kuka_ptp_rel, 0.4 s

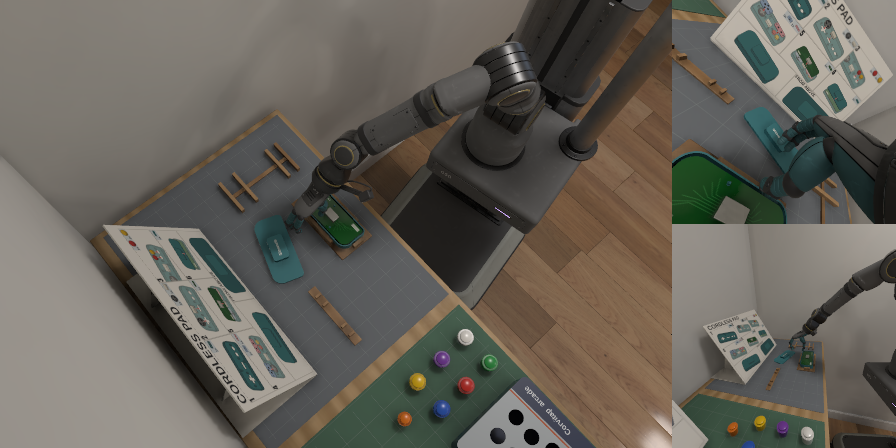R joints -1 24 -35 113 67 21 -68, 484 -207 73, 0 0 -100, 95 -32 0, 47, tips 12 10 104, 20 69 105, 5 69 105. Torso joints 519. Base. Camera 861 117 1275, -31 -21 -93, -61 79 3

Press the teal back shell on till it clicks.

PTP_REL {A1 -1.93, A2 15.29, A3 -3.53, A4 -15.62, A5 -3.79, A6 1.62, A7 19.44}
GRIP(47.4)
